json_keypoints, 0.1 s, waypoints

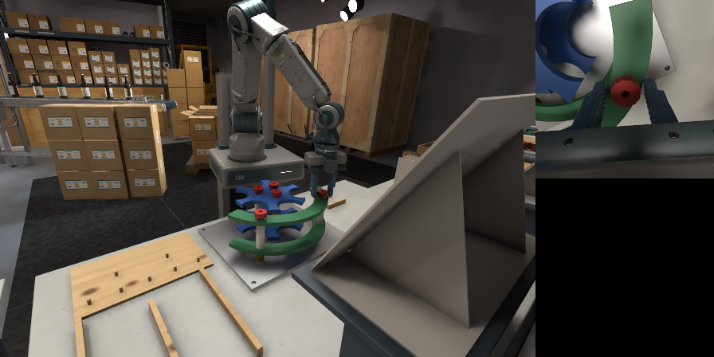R 484 96 148, 0 0 -100, 15 99 0, 42. Base. Camera 1098 -338 470, -86 36 -36, 38 93 2
{"arm": {"points": [484.1, 95.1, 268.4, 479.3, 64.9, 148.3, 488.4, 126.3, 148.5]}, "base": [0.0, 0.0, 0.000]}

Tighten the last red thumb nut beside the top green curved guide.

{"arm": {"points": [483.3, 95.2, 268.3, 483.5, 74.9, 148.3, 483.7, 116.1, 148.4]}, "base": [-0.1, 0.1, 0.000]}
